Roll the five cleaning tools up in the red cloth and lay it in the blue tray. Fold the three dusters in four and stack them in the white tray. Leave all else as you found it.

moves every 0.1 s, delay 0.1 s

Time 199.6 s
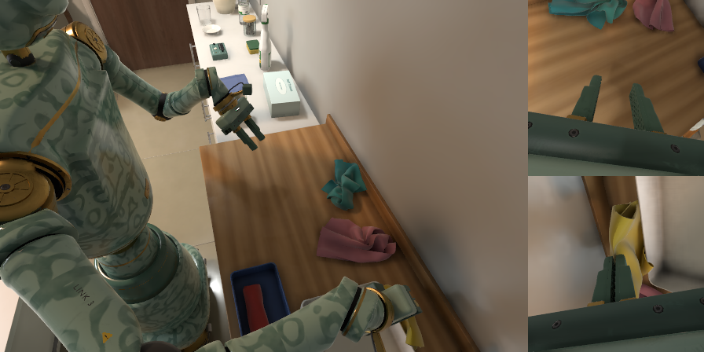C550 R566659297570570516432572484002e462607262 L494653412562571467456496410037e410657462

R481509496 L517507497502495503500
R482509496 L517507497502495503500
R483510496500500501500 L517508497502495504500
R484511496500500502500 L518508497502495504500
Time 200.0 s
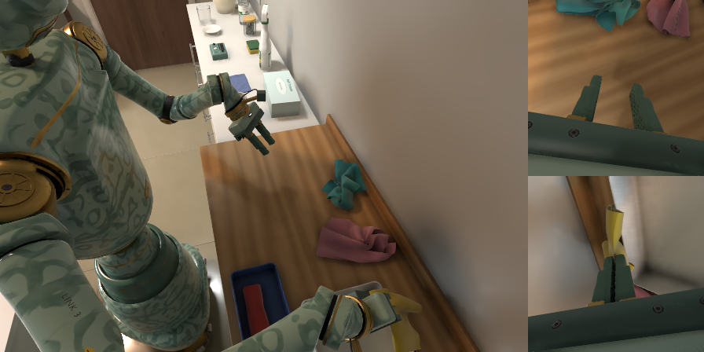C550 R558663295570570516432572484002e456607257 L502656411560575474463498407037e417656457

R485512497500500502500 L519508497502495503500
R486512496499500502500 L519508497503495503497
R486512497499499502500 L519508497503495503500
R487511497500500502500 L518508497502495503500
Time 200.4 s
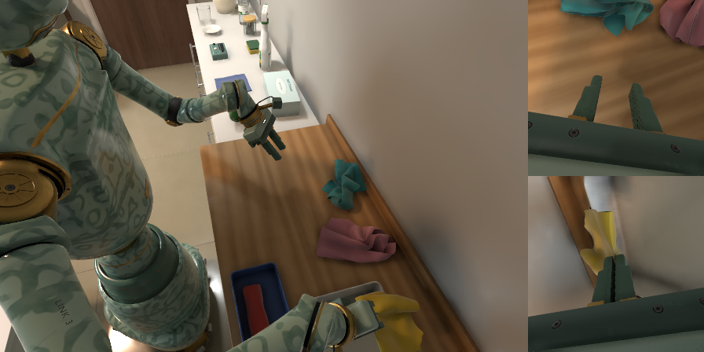C550 R552669293568572516430570483002e453608254 L510660410557580481470499405034e424653451

R492507498 L511505498
R497502500500500501500 L503500500500499500500
hold
hold
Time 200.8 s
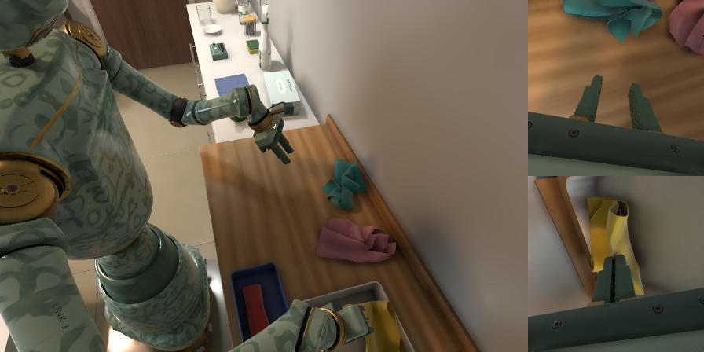C550 R548672292566573516429568483002e451608253 L515662409556582485475500403034e428651448

hold
hold
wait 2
R494504498
R488509497500500501500
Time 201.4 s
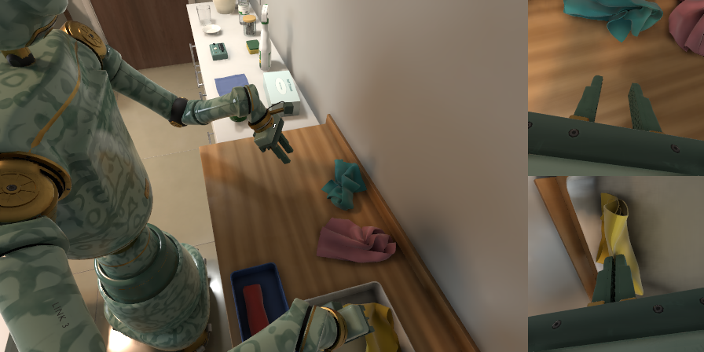C550 R547673292566573516429568483002e451608252 L515662409556582485475500403034e428651448

R486510496
R486510496499500501500
R488509497
R489509498500500502500
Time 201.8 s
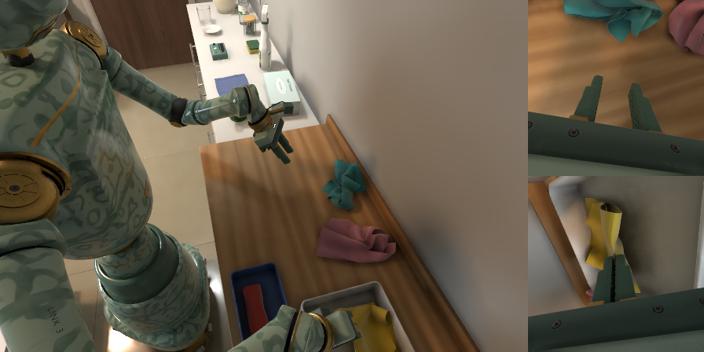C550 R542677291565574515428567482002e448608251 L515662409556582485475500403034e428651448

R489509498500500503500
R490509498499500504500
R491508498499500504500
R491507498499500504500
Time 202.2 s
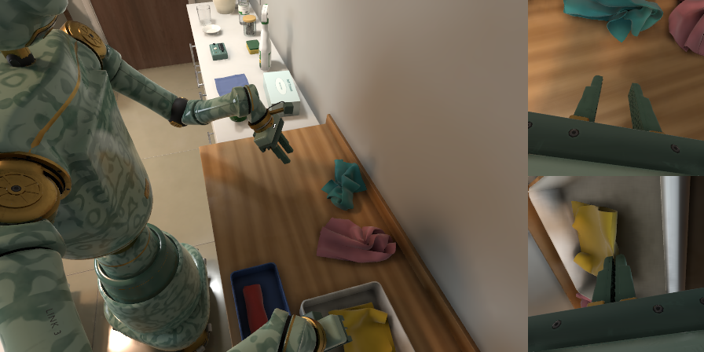C550 R538681290562577515425563482002e447609250 L515662409556582485475500403034e428651448

R492507498498500505500
R493507498499500504500
R496504499499500502500
R498501500500500501500
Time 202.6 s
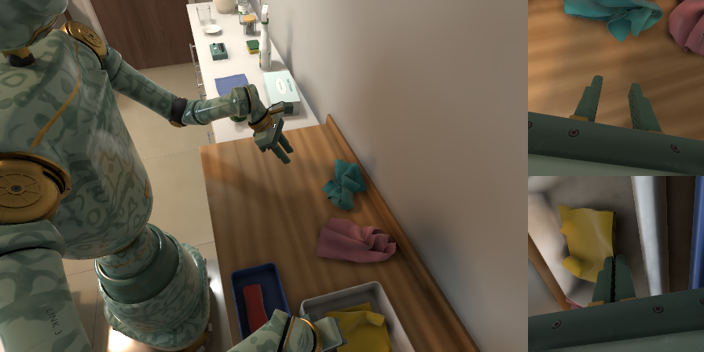C550 R535684289557581513421559481002e447609250 L515662409556582485475500403034e428651448

hold
hold
hold
R499502500499500501500
R498504500499500502500
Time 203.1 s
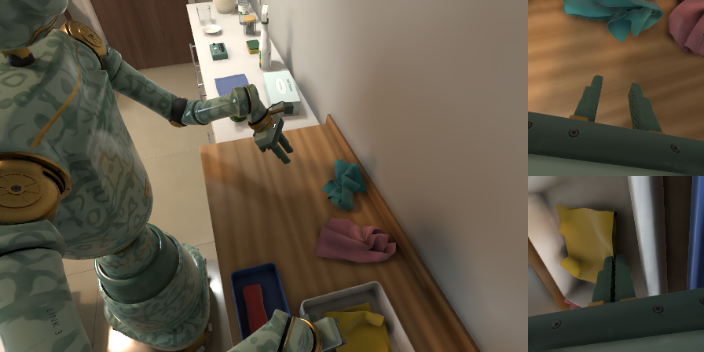C550 R535685289556581513421558481002e447609250 L515662409556582485475500403034e428651448

R498504500499500502500
R499503499500500502510
R499501499500500502506
hold
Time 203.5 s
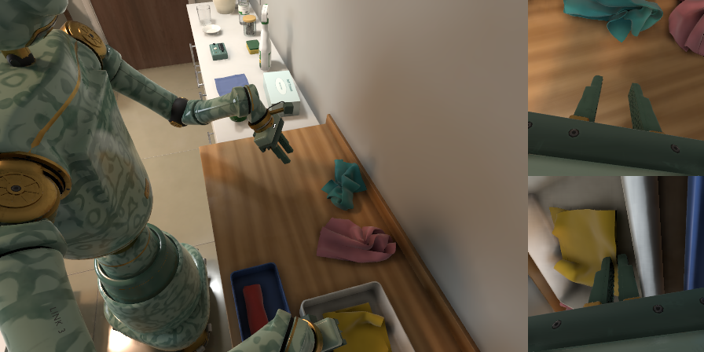C550 R534686289554583513419555480012e447609251 L515662409556582485475500403034e428651448

hold
R500499501500500500507
hold
hold
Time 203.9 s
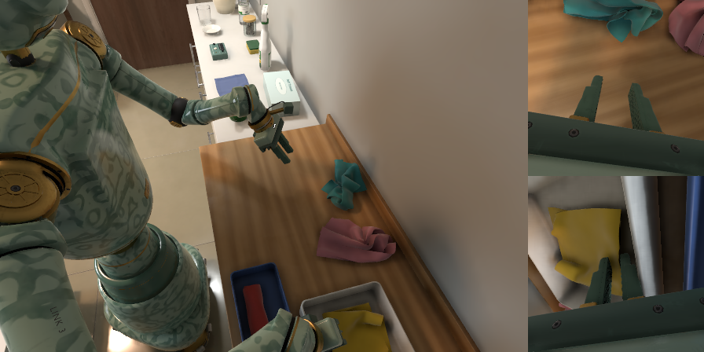C550 R534686289553584513419555480013e448609251 L515662409556582485475500403034e428651448

R499499500
hold
R497497499
R495494499500500499503
R493491498
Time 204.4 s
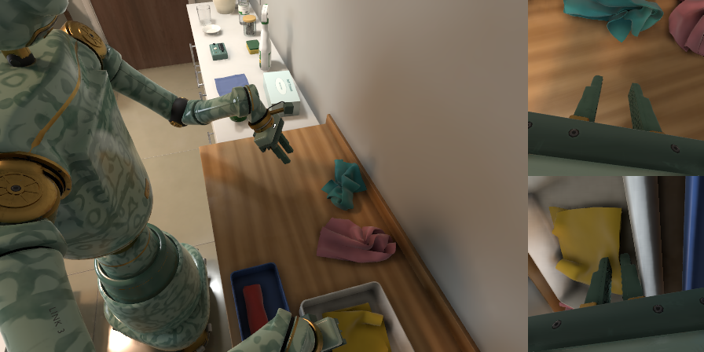C550 R533685289554584513419555480016e447608250 L515662409556582485475500403034e428651448

R491489498
R492487498
R494485498500500501511
R497482498497497503500
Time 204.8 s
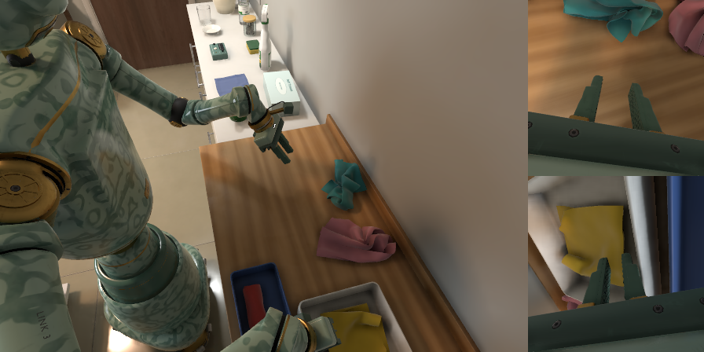C550 R530680288554583513419555480027e444606248 L515662409556582485475500403034e428651448

R499481497495493505512
R500479497494492506500
R501477496494492507511
R500478496494491507500e508490503
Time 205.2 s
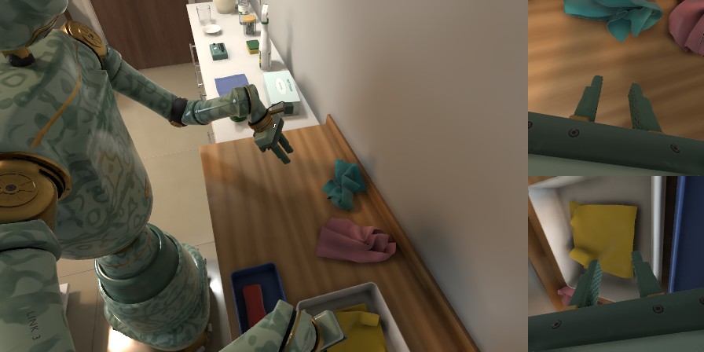C550 R530672287546588511418547468050e444603247 L515662409556582485475500403034e428651448

R501482497494490507506
R502487497494488505500
R502490499494486504505
R502492499494485504500
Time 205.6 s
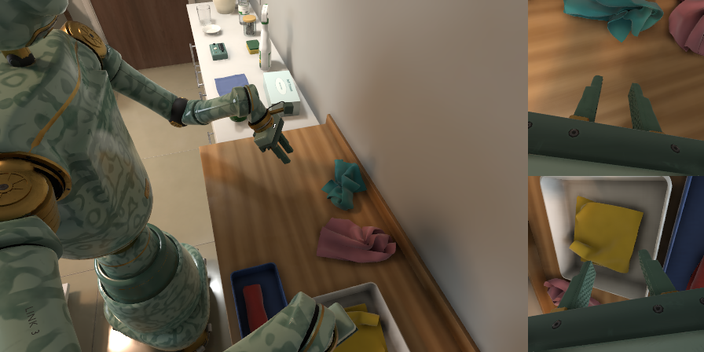C550 R530665285536593510421536451061e447600248 L515662409556582485475500403034e428651448

R503492499495484504506
R504493499495484504500
R505493499495484504506
R505493500494484504500
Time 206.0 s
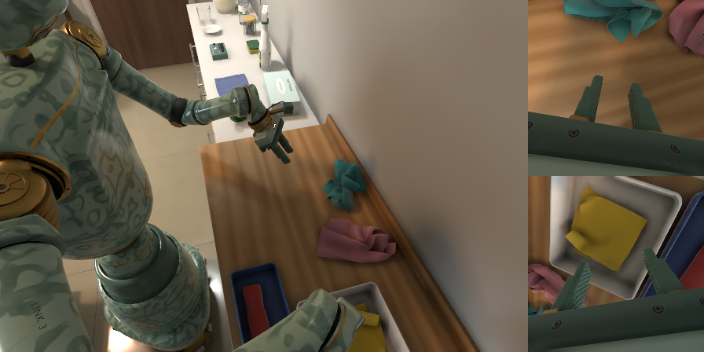C550 R532662285528595510434527430073e450599251 L515662409556582485475500403034e428651448

R505494499494484503506
R506495500495484503500
R507496500495485504505
R507497500494484504500
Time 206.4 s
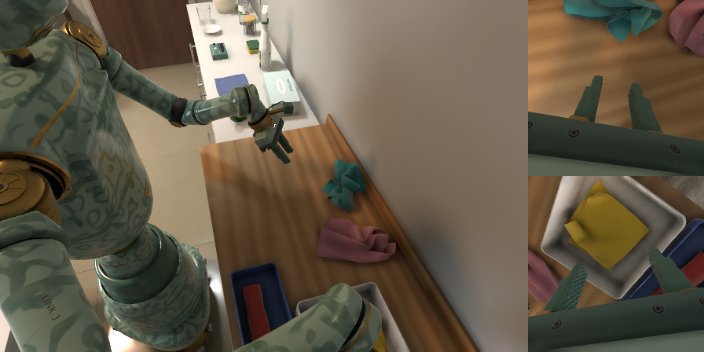C550 R535659285520598508452517414084e455599254 L515662409556582485475500403034e428651448

R507497501494484504506
R508497501495484503500
R508498501495486503500
R505499501497492502500
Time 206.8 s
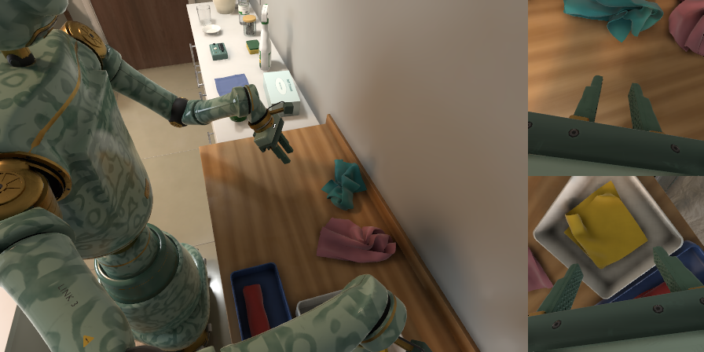C550 R538658285513599504474508404090e461600260 L515662409556582485475500403034e428651448

R501500500499497501500
hold
R499499500
R500500501499500499486
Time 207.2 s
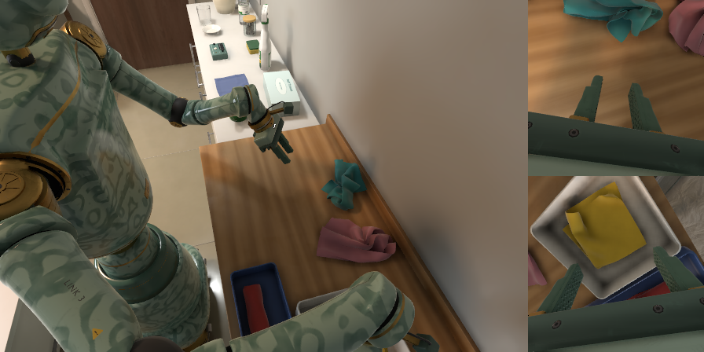C550 R539658285511599503479506402090e464600263 L515662409556582485475500403034e428651448

R504505502499496498500
R507510504499493496483
R509512505499491495500
R509512506499490496485
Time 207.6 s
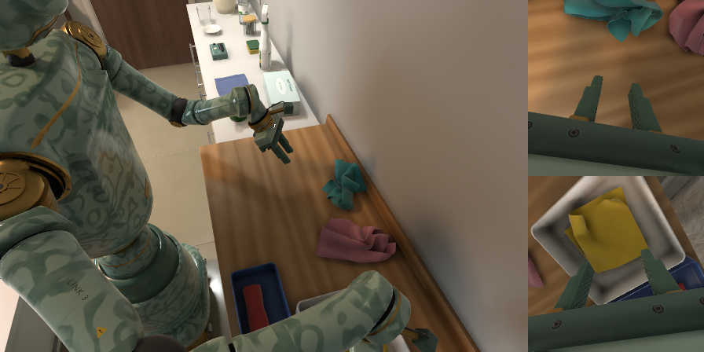C550 R541661286515599503487505401062e464601263 L515662409556582485475500403034e428651448

R509513506499491496500
R509512505499491495486
R509512505498491495500
R509512506498491495486
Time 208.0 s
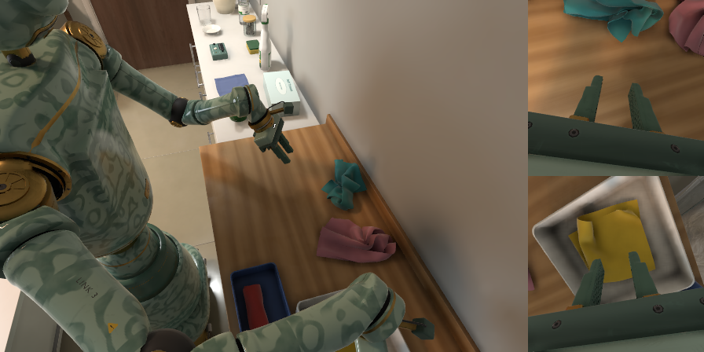C550 R546667289521598504502503400033e465604266 L515662409556582485475500403034e428651448

R509512506499491495500
R508512505499491495488
R508512505499491495500
R508511505499491496500
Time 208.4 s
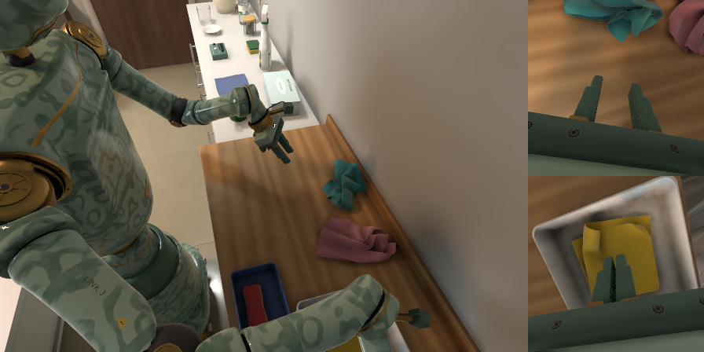C550 R550673291527596505516500401003e466608268 L515662409556582485475500403034e428651448

R505506503499494498500
hold
hold
hold
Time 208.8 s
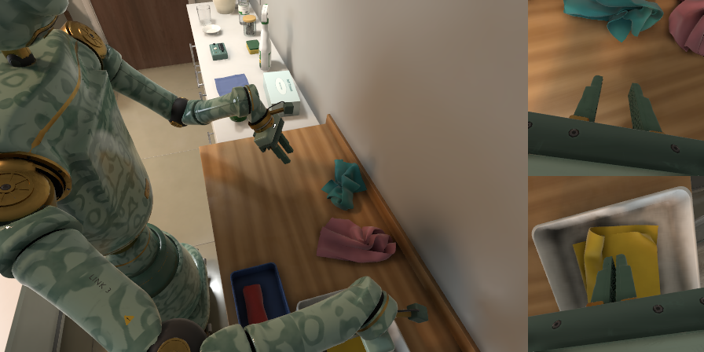C550 R552675292529595506523499403003e467610270 L515662409556582485475500403034e428651448

hold
R505503499502500500500
R510506498503500500500
R511507498504500501500
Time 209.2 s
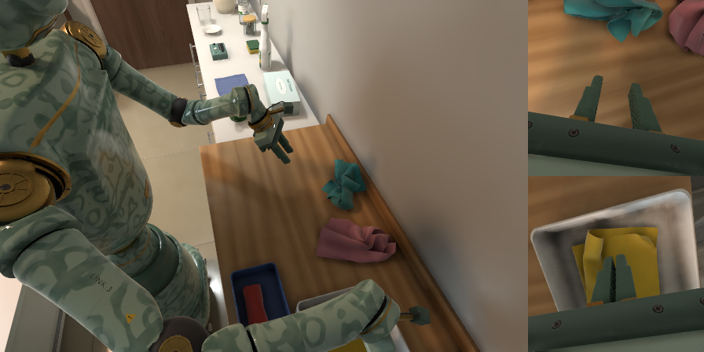C550 R553676292529595508523501403003e468610271 L515662409556582485475500403034e428651448

R510507498504500501500
R507508499504501500500
R504509500503501500500
R503510500502500500500
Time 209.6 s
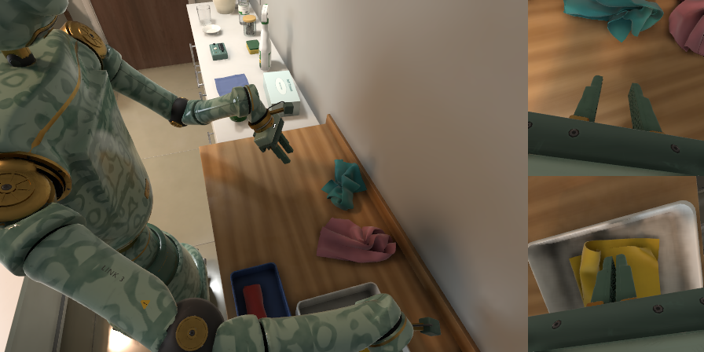C550 R557680291528595513522507403003e471613278 L515662409556582485475500403034e428651448

R502511500
R500511500
R500511500
R500507500
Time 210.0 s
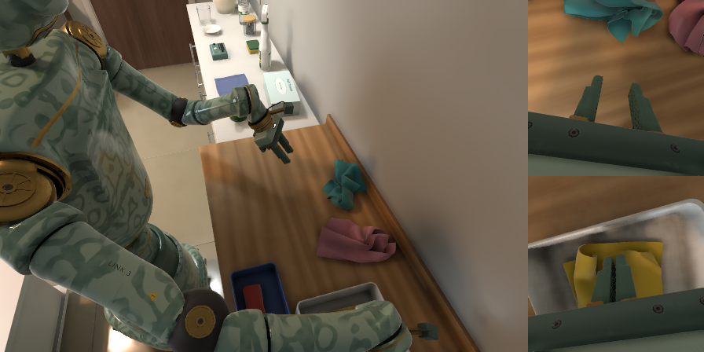C550 R558686291528595515522508403003e473616283 L515662409556582485475500403034e428651448

hold
hold
hold
R500501500
R500502500
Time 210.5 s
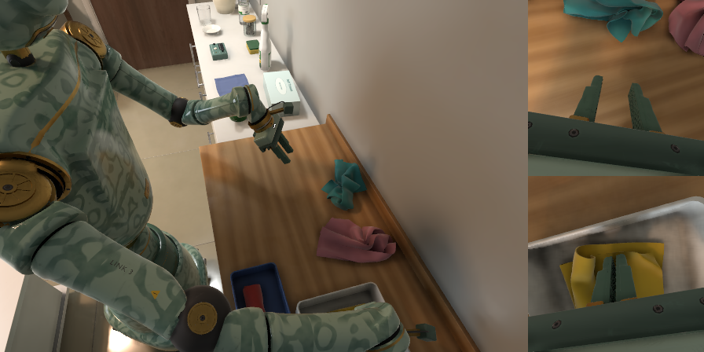C550 R558687291528595514522508403003e473616283 L515662409556582485475500403034e428651448

R500503500
R499503500
R499503501
R499503500
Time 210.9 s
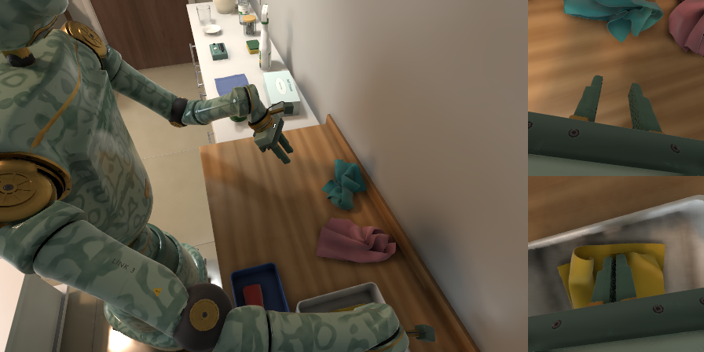C550 R558688291528595514522508403003e473616285 L515662409556582485475500403034e428651448

R499503500
R499499500
hold
R500500500
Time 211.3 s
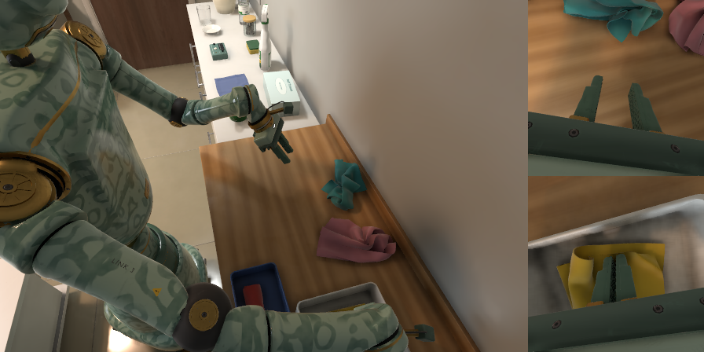C550 R558688291528595514522508403003e473617285 L515662409556582485475500403034e428651448

hold
hold
hold
R499500503
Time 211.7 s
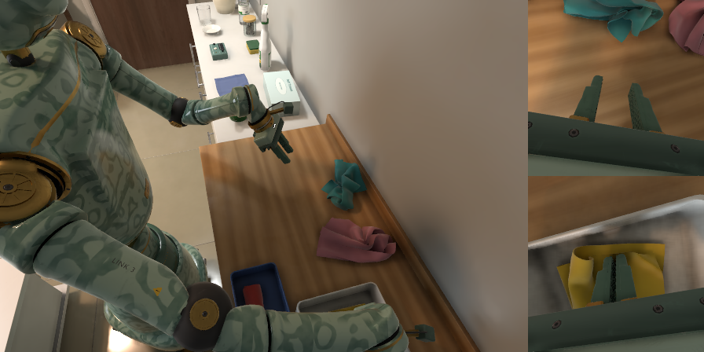C550 R558688291528595514522508403003e473617285 L515662409556582485475500403034e428651448

R498500505500500500511
R498500506
R498499506500500500520
R498499505
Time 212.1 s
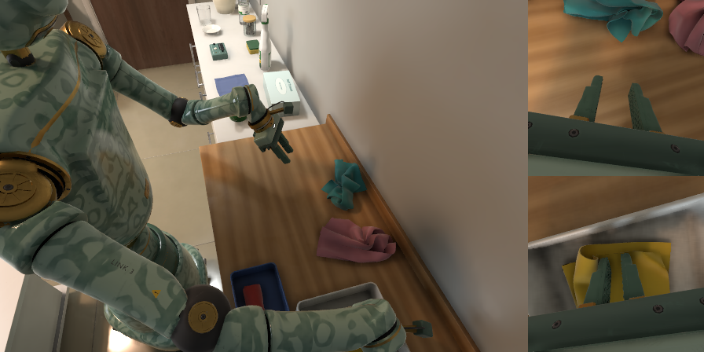C550 R558688293528595514522508403025e472617284 L515662409556582485475500403034e428651448

R498500505500500500510
R499500506
R499499506500500500510
R498499506
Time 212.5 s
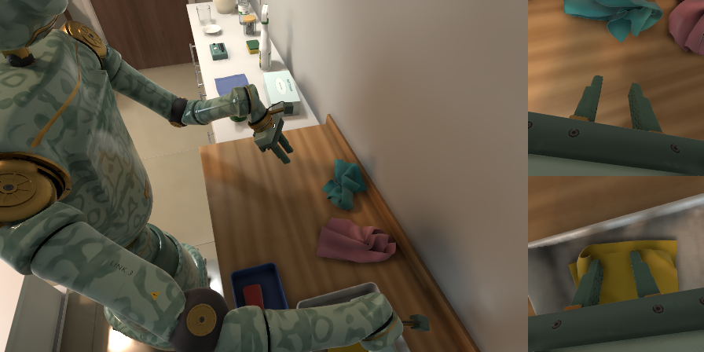C550 R557688296528595514522508403045e472617283 L515662409556582485475500403034e428651448

R498500505501500500511
R498499506
R499499506500500500509
hold
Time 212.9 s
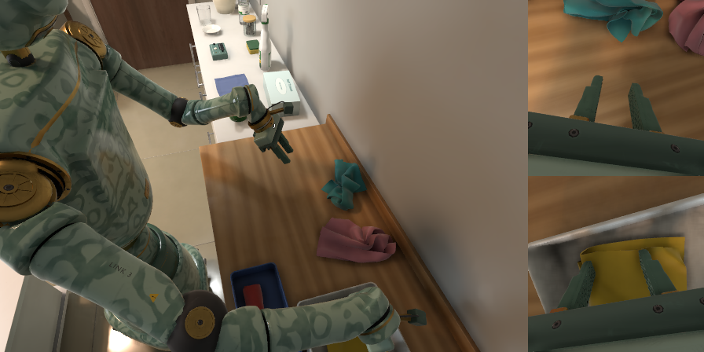C550 R556687298528595514522508403065e472617282 L515662409556582485475500403034e428651448

hold
R499500500
hold
hold
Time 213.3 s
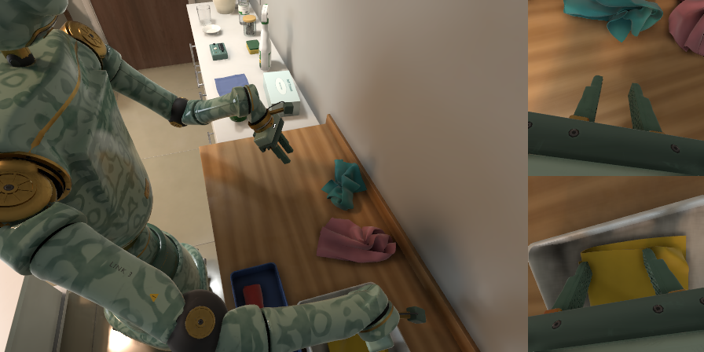C550 R556687298528595514522508403065e472617282 L515662409556582485475500403034e428651448

hold
R500501501497500500500
R500502501495500499500
R499502501494500498500
R499502499494500499500
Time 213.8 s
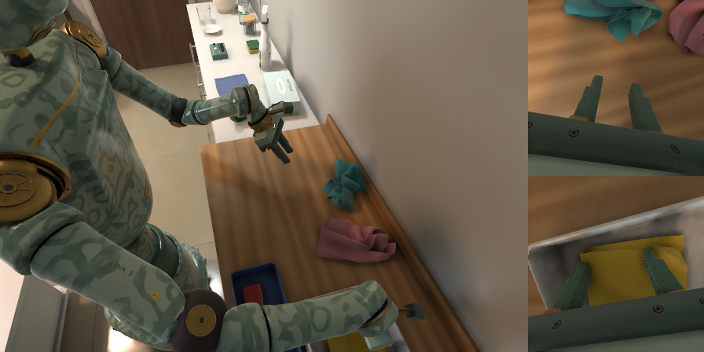C550 R557688299528595511522504403065e472617282 L515662409556582485475500403034e428651448

R500502499496500499500
R500502499
hold
hold
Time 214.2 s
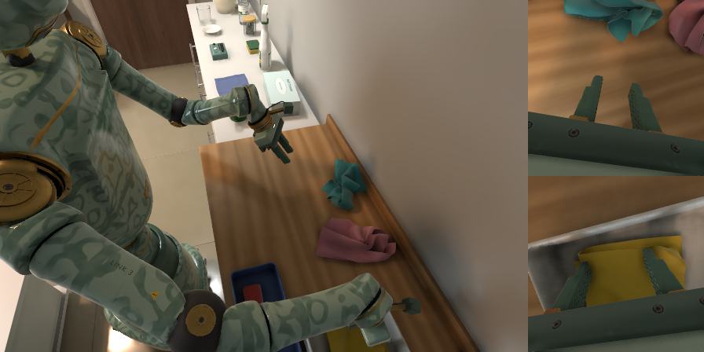C550 R556688299530595505522499402066e472617282 L515662409556582485475500403034e428651448

hold
R499495498499500501500
R498489498
R498484499
R497481498499499500503
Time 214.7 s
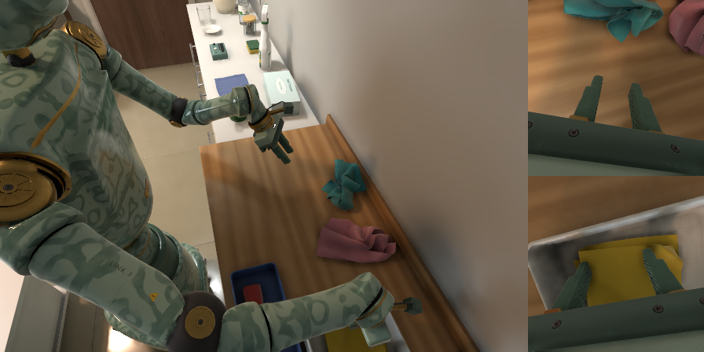C550 R556685298529596505522498402066e471615280 L515662409556582485475500403034e428651448

R495480498498496502500
R492480497498494504503
R489479496498494505500
R485477494498493505503
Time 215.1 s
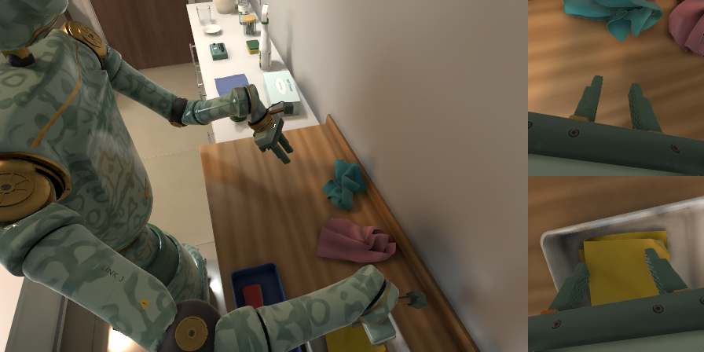C550 R554678297527596504527497404071e471612277 L515662409556582485475500403034e428651448

R482476494498493505500
R480475492498493505503
R476474491498493505500e490483480
R474471491498493505500
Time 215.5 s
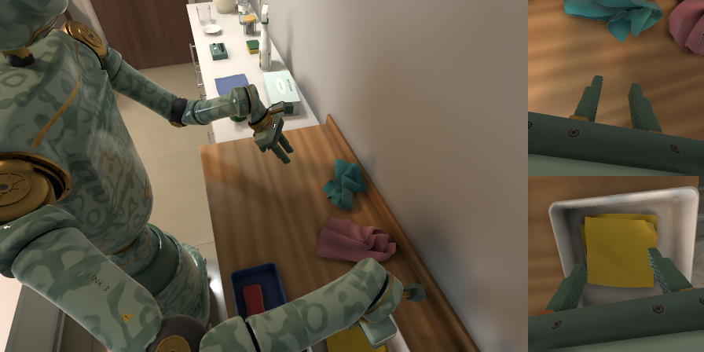C550 R545666294519598503539495408077e466605267 L515662409556582485475500403034e428651448

R472470490498493505500
R472472490498494505500
R482482493499496504500
R493494498500498502503
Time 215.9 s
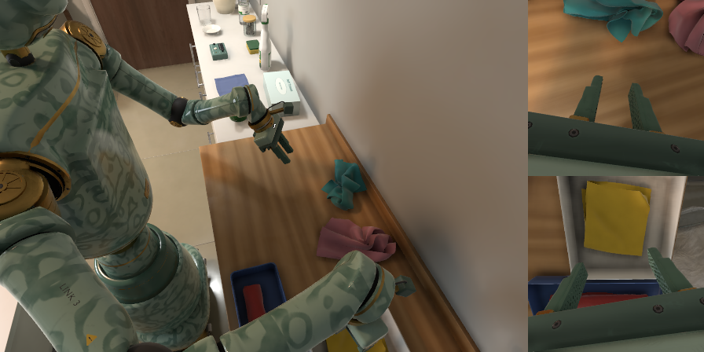C550 R534655291513599501547495412077e461600260 L515662409556582485475500403034e428651448

hold
R500500500
hold
hold
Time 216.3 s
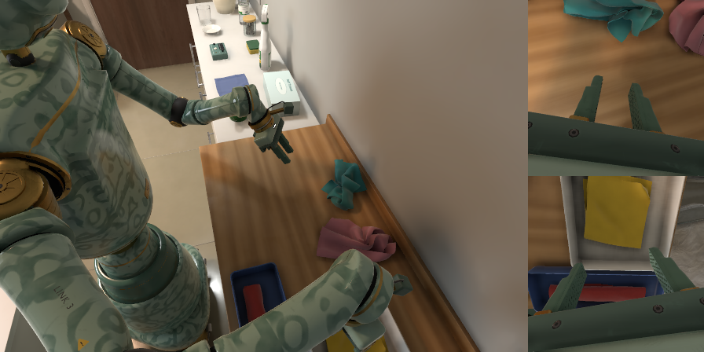C550 R533654290512599501548496413080e461599259 L515662409556582485475500403034e428651448

hold
R495500507505496498497
R489500513509492495494
R487499515510491494500
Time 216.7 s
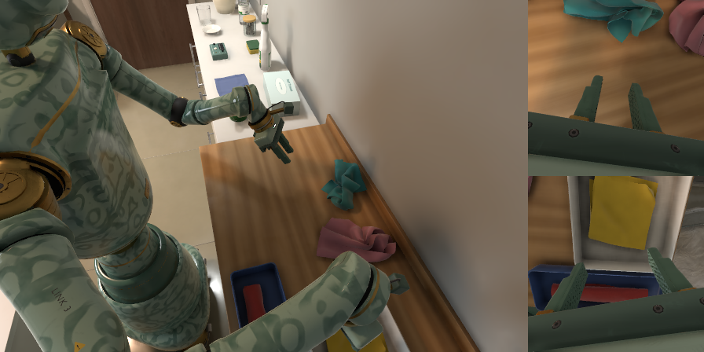C550 R532654292514599507552499415074e460599258 L515662409556582485475500403034e428651448

R487499516511491494497
R488499516511491494500
R488499515511491494500
R487499515511491495500
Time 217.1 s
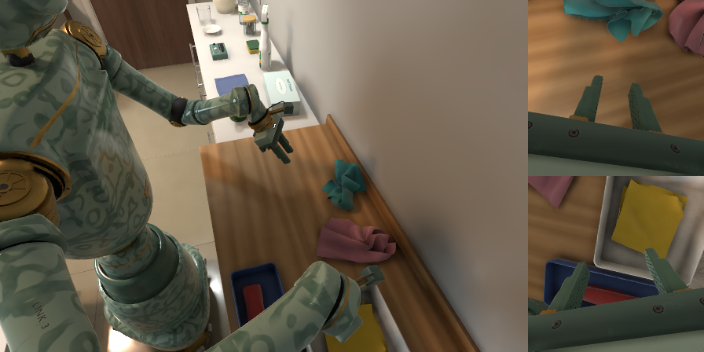C550 R526654299521595524563506423071e452600252 L515662409556582485475500403034e428651448

R487499515511490495495 L500500500
R487499516511490494500 L503502499500497500500
R487499516511491494500 L508504498500493501497
R487499515510491494500 L514507496500492501500
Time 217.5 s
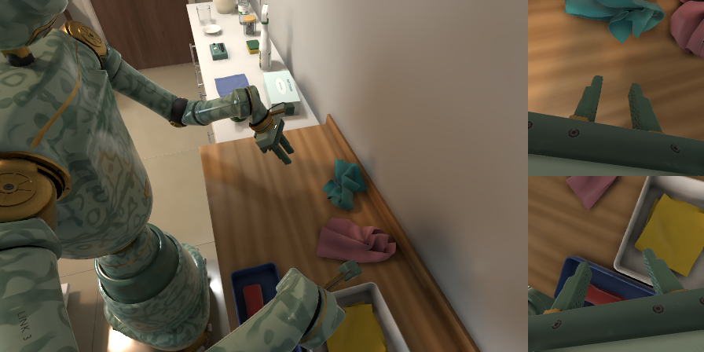C550 R521654306524587542575511434066e446601248 L516663409556582487478499402034e428651447

R487499515510491494495 L519511495501492501500
R486499515511491495500 L524515493501492500500
R486499515511490495497 L528517492500493500500
R486498515511490494500 L530518492500493501500
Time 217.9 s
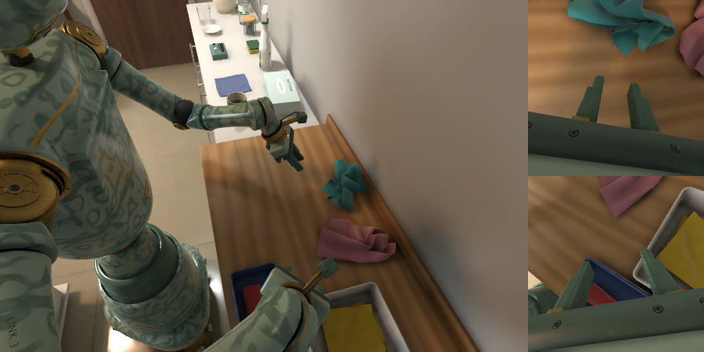C550 R515653313524578558584513448058e441601245 L526669406556583494490500400031e433648441

R486498515511491494497 L530518492500492500497
R486498514511491495500 L528518492500492500500
R485498515510491495500 L526517493500493500497
R486498515510491494500 L522516495500493500500
